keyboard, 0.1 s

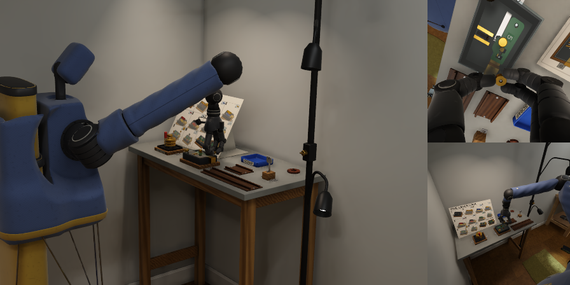R 9 747 2688, 1 100 0, 47 -1 89, 8, tips 0 -16 157, 15 15 159, -15 15 159. Base. Camera 1658, 0 25 97, 100 -1 0

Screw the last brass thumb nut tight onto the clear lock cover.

> e2 x8 thumb 0 -2 1 index 0 1 0 middle 0 1 0
